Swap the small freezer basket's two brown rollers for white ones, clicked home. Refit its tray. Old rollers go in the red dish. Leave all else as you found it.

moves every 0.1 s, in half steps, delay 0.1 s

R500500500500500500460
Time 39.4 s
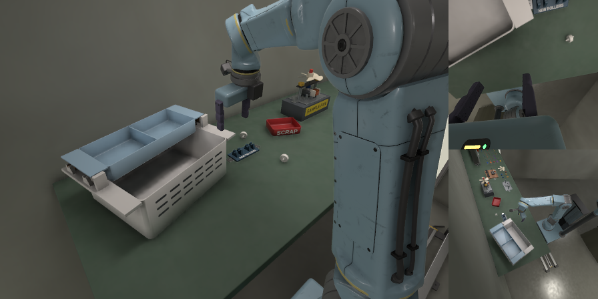C534 R517569393500599513574491567072e544508310

R492500499499494502460
R481498498499486508460
R468498499499478513460
R460498497497472516469
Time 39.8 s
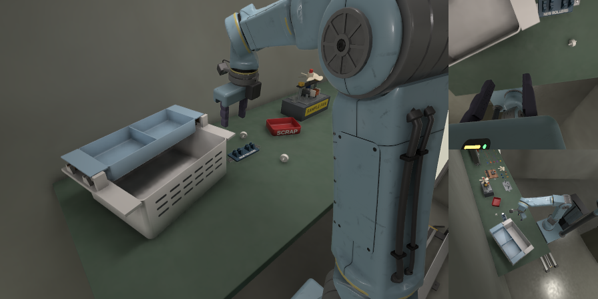C534 R515568393496599512569495572044e544508310

R453498497497470516500
R456498496499470517500
R456498496498468519500
R456496496496468518500
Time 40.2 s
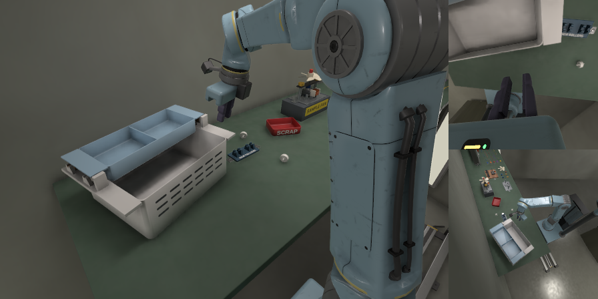C534 R505568391481598507551503586020e543508312

R453496497496468518500
R456498496498468519500
R457498494498468519500
R457498494497468516500
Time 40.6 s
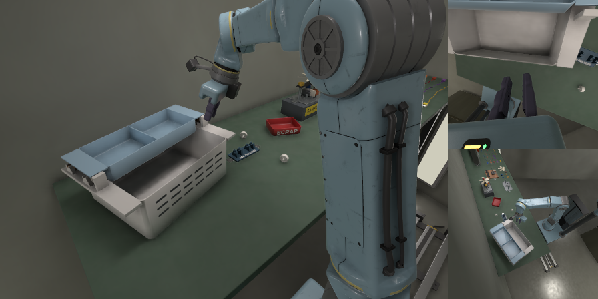C534 R495567390467594499528511596020e540509315

R456496496497468516500
R456496496496468518500
R457496494496468518500
R457496494498468519500
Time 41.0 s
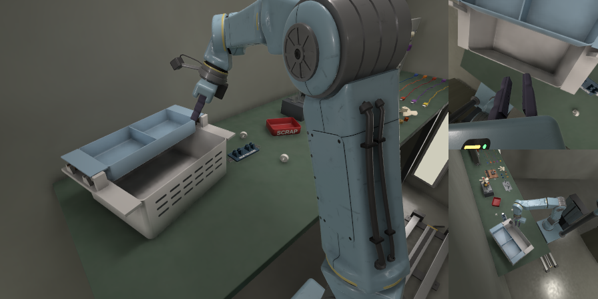C534 R486566389457589487502515599020e537511319

R457496494498468519500
R457496494497470516500
R456496496497470516500
R457498494496468518500
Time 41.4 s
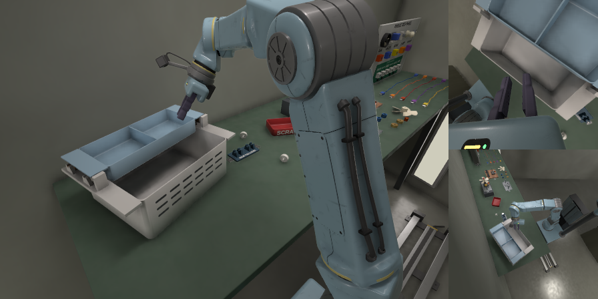C534 R476565387451583474477516596020e533514325

R459496493496468518500
R459496495498468519500
R459496495498468519500
R461498494497470516500
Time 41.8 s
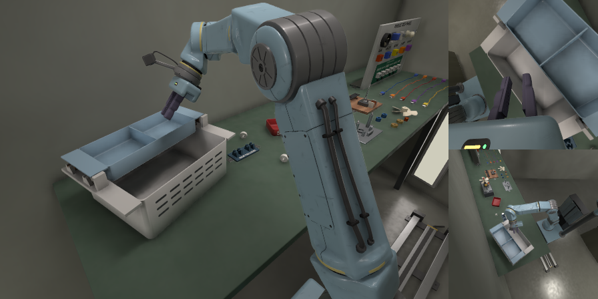C534 R467565386448575460452513587020e529518332

R461498494497468516500
R463500495496468518500
R465504495496468518500
R470506493498468519500
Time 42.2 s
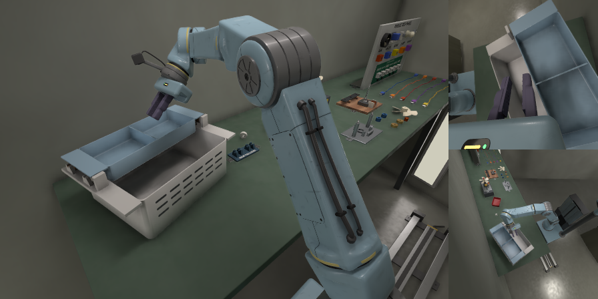C534 R459564385450568446431507572020e525524341

R478512495498472514500
R488518497497478512500
R495518498499488508500
hold
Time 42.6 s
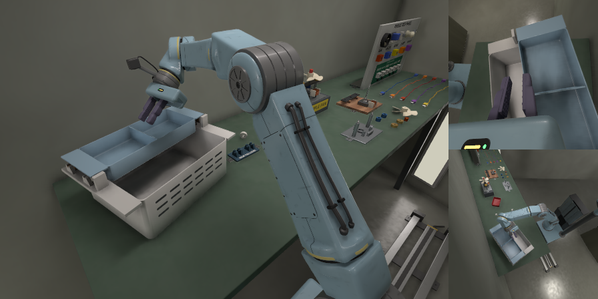C534 R455567384455561436419501558020e523529348

hold
hold
R500502500501498498500
R500514500503498497500
R497530501507500494500
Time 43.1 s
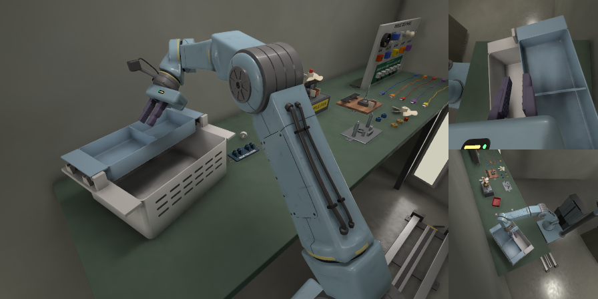C534 R455568383455562436418500557020e522530348

R498546499510500493500
R499556497512500492500
R501556498
R503548499503500497500
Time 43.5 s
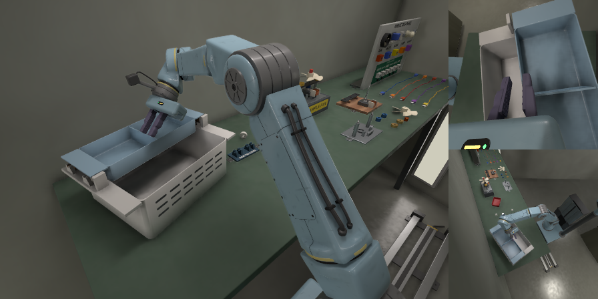C534 R455577383458568440418500557020e520530347

R505538498
R504524495
R504510495
hold
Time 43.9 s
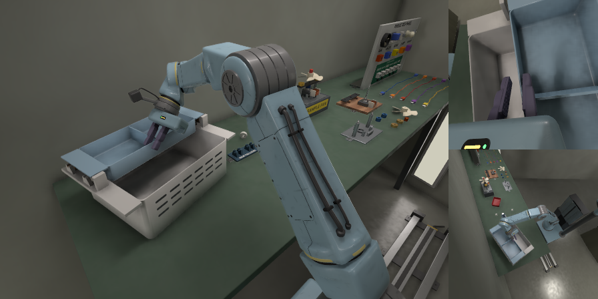C534 R455586383459569441418500557020e520530347

R500500500
R499500502500500500480
hold
hold
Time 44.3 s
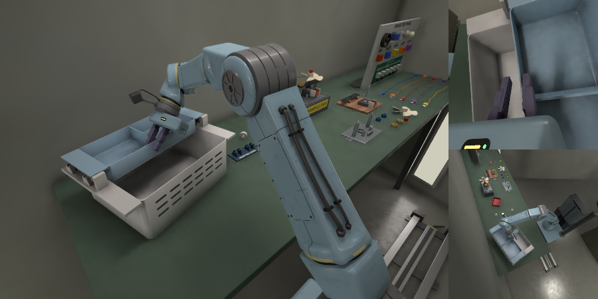C534 R456586383459569441418500557018e520530347

hold
hold
hold
hold
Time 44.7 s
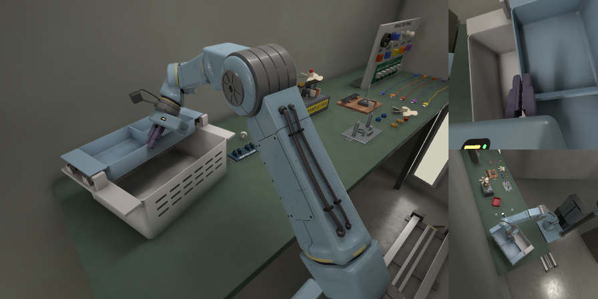C534 R456586383459569441418500557002e520530347

hold
R500486500
R499468497
R496450494
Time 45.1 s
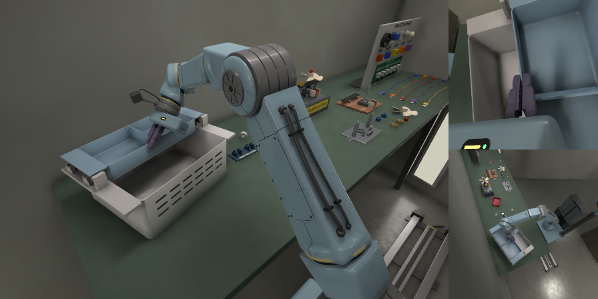C534 R456585383459569441418500557002e520530347

R493442490
R490430487
R489422484
R492434488
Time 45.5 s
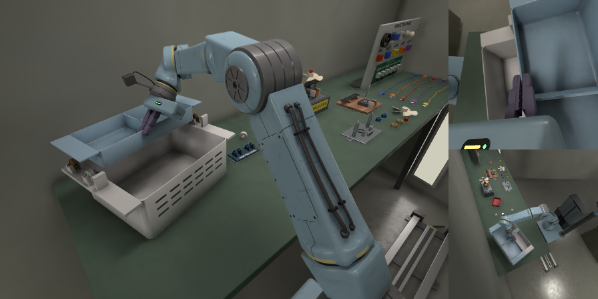C534 R454573381459569441418500557002e521528344

R495454496
R498474499
R500490500
hold
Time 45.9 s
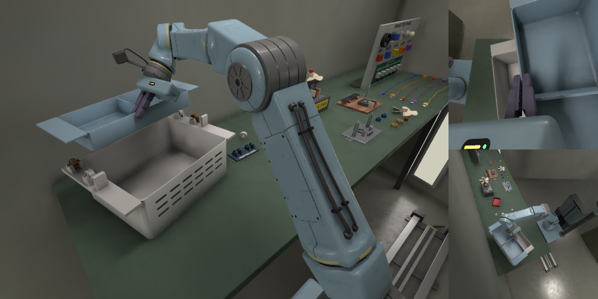C534 R453562379459569441418500557002e522527343

hold
R516500494
R537502486
R565502476
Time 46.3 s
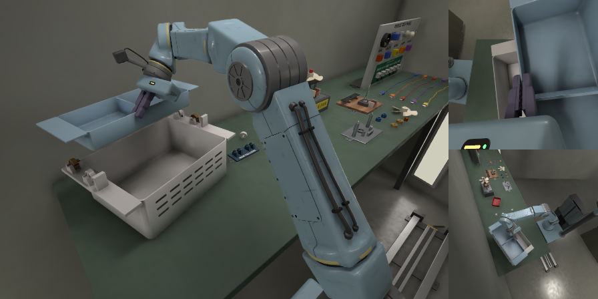C534 R454562379459569441418500557002e523526343

R585506470
R596508466502502501500
R599508463
R604508463
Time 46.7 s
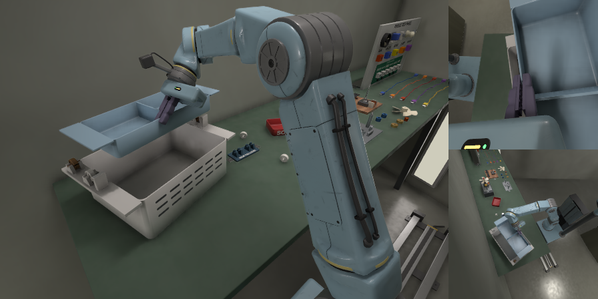C534 R471563373458569441418500558002e534517333

R604508463
R604512463501500498500
R602520462501502498500
R596532466500502500500
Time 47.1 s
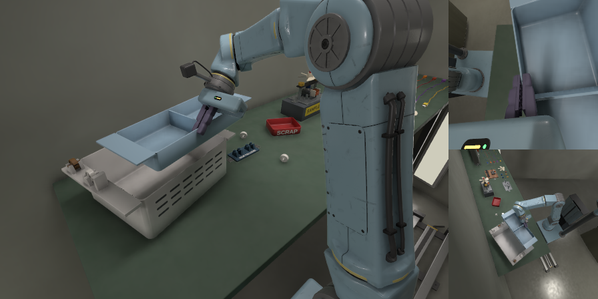C534 R493566365458569442419499558002e546510322

R591546468
R582560473
R572574475500502500500
R559588480
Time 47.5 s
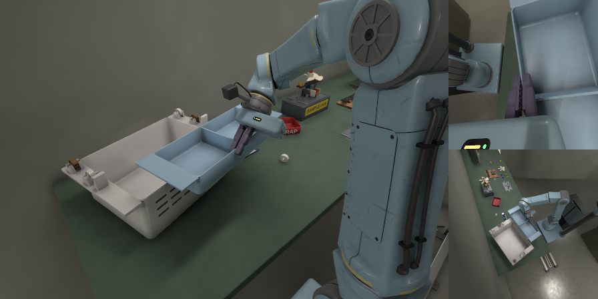C534 R513575358457569442419499559002e553508315

R545596483501502498500
R531600490
R523602493
R512590497502502501500
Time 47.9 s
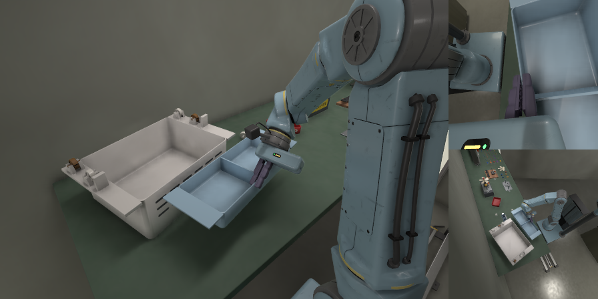C534 R524596354457569442420500560002e553509321

R505572498
R503550499
R502532501
R502522501
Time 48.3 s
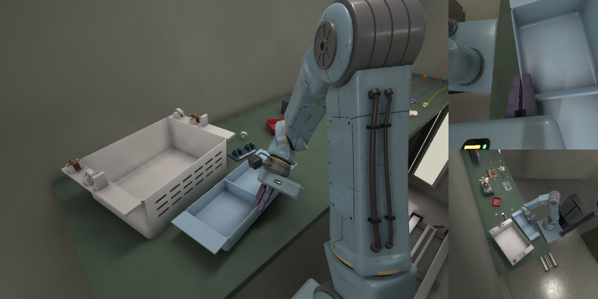C534 R525613354456569443421499561002e549513332

R500518500
R500510500
hold
hold
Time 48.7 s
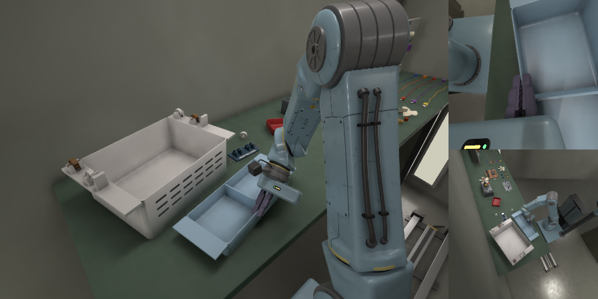C534 R525616354456569443421499561002e548515335

R500506500
R499508502
R499510502
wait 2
R500506500
R500504500498500499514
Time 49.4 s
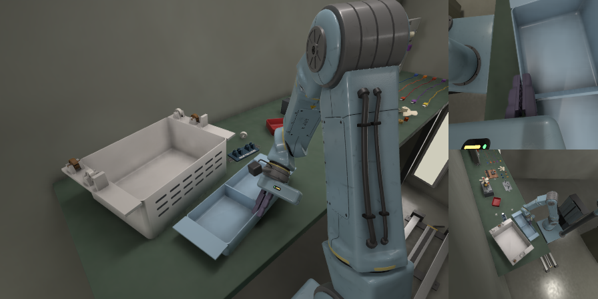C534 R525616354456569443421499561002e548515335

R500502500
R498502499500500500500
hold
hold
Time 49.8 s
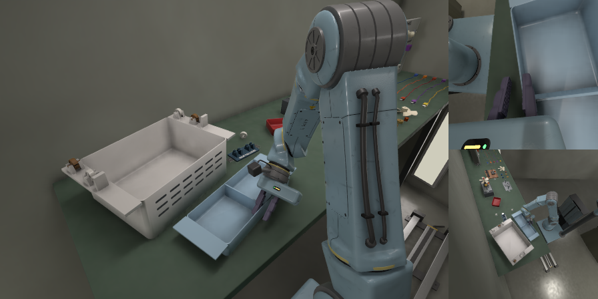C534 R525617354456569443421500561020e548515336

hold
R499482502
R496462505500500500515
R492440503
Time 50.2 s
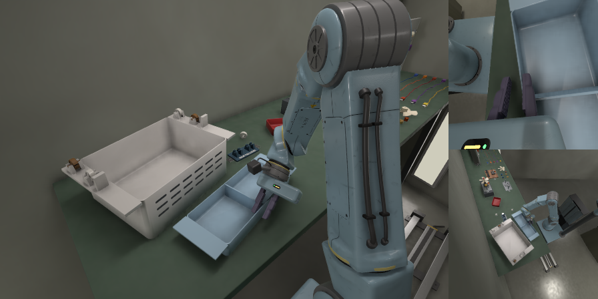C534 R525614354456569443421500561020e548514334

R486428502
R466422502497498503500
R440426506
R417438509497498503500
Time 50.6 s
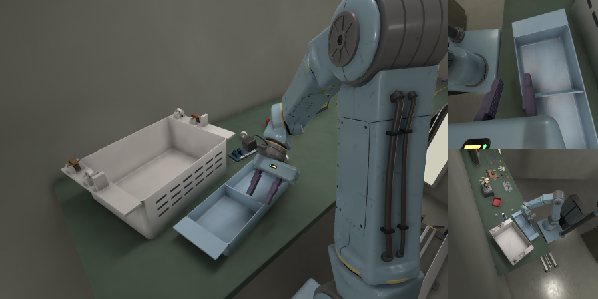C534 R520599355456568442420500560035e551510324

R406452509497500503500
R401466511497500503500
R397472511497498503500
R397476511497498503500
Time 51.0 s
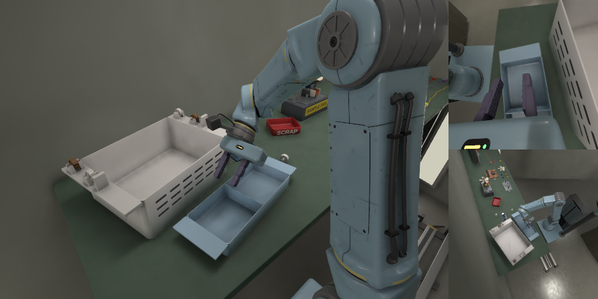C534 R499588356455567440420500560035e547510322

R398478512497500503500
R397476511497500503500
R397478511
R395478510498500504500
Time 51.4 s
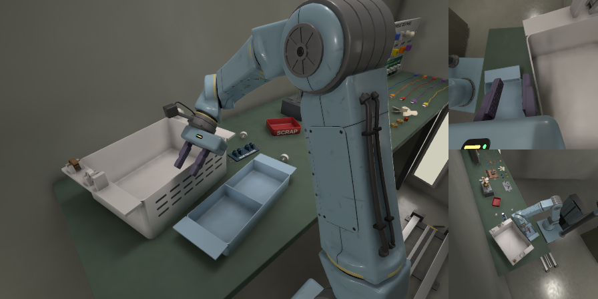C534 R477583358455564438419501559035e539513327

R399478510498500504500e445524520
R398476512497500503500
R395478510497498503500
R399478510
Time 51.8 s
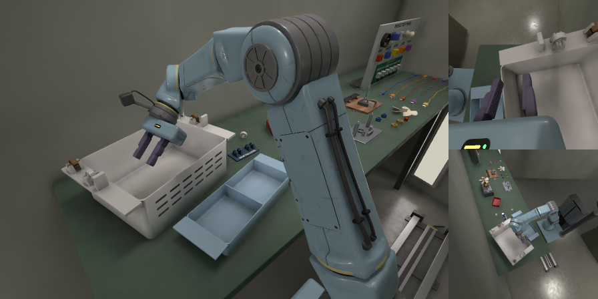C534 R454578360455562436419501558035e527519332

R399478510498500504500
R398478512498500504500
R398478512497500503500
R403482512497500503500
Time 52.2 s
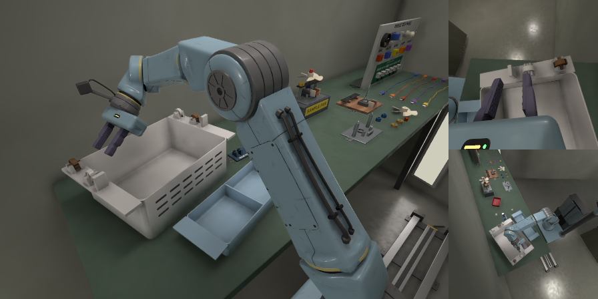C534 R432573362455561435418500557035e514527337

R407486512498500504500
R415500510498500504500
R424514508498500504500
R446528509
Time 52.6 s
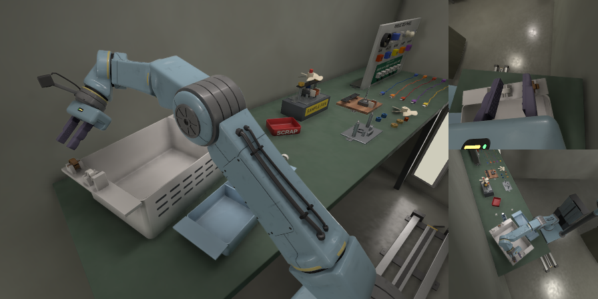C534 R413571363454559433418500557035e500542344

R474536504499500502500
R495526502
R499512502
hold
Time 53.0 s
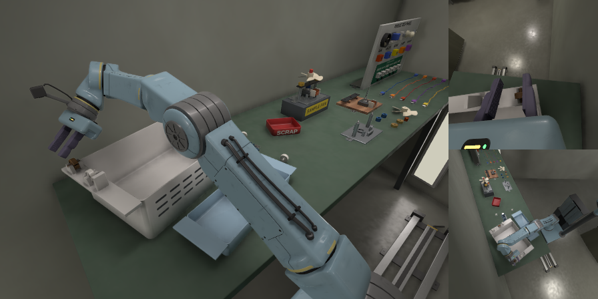C534 R408577364454558433418500557035e494550347

R500500500
R500500500
R500510500497500501500
R497524501
R497534501497500501500
